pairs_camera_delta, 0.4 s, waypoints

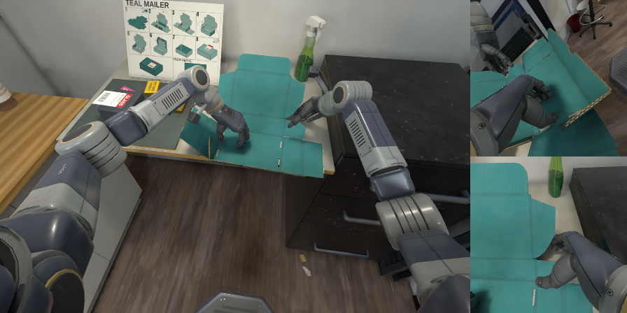R 205 -129 760, -57 44 70, 45 -54 71, 72, tips 15 3 125, 21 90 126, 4 91 125, -13 91 122, -27 91 109. L -14 -47 743, -5 61 79, -98 -17 7, 36, tips 15 -22 124, 21 -71 126, 4 -73 126, -13 -73 122, -27 -75 109. Base. Head 8 52. Camera 1475, 0 -62 -79

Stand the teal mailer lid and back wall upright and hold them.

R: position x=-36 y=+28 z=+5 rotation rx=-0.1 ry=+0.0 rz=+0.0 thumb thumb_x=+0 thumb_y=+0 thumb_z=+0 index index_x=+0 index_y=+0 index_z=+0 middle middle_x=+0 middle_y=-1 middle_z=+1 ring ring_x=+0 ring_y=+0 ring_z=+0 little little_x=+0 little_y=+1 little_z=+0 | L: position x=-4 y=+9 z=+13 rotation rx=+0.0 ry=-1.7 rz=+0.9 grip=+6 thumb thumb_x=+0 thumb_y=+0 thumb_z=+0 index index_x=-1 index_y=-13 index_z=+1 middle middle_x=+0 middle_y=+3 middle_z=+1 ring ring_x=+0 ring_y=-1 ring_z=+0 little little_x=+0 little_y=+0 little_z=+0 | base forward=+0 left=+0 turn_left=+0.0 | head pan=-0.1 tilt=+0.0
